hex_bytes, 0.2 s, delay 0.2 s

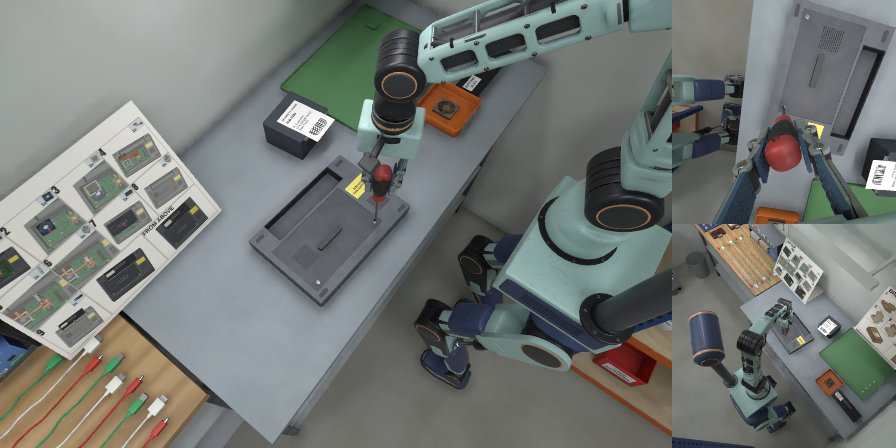R 86 687 430, 0 100 0, -98 0 20, 31. Base. Camera 884, 0 89 45, 100 0 0

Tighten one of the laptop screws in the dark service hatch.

7FC8098308027FD516D67800800800
